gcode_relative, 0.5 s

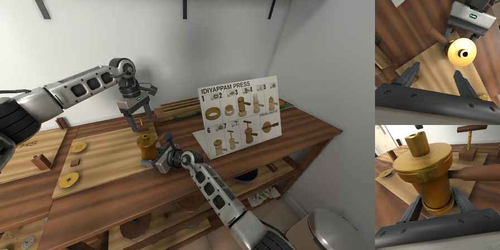R 483 215 28, 32 86 -41, 94 -35 0, 69. L 547 254 149, -1 -12 -99, -96 27 -2, 81. Base. Camera 126 12 480, 79 11 -61, 14 -99 0

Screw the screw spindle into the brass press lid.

T1 G91 G1 X0.0 Y0.0 Z0.0 A0.0 B0.0 C0.0 S59.1
T2 G91 G1 X40.2 Y21.7 Z1.2 A-3.6 B0.7 C42.4 S80.7
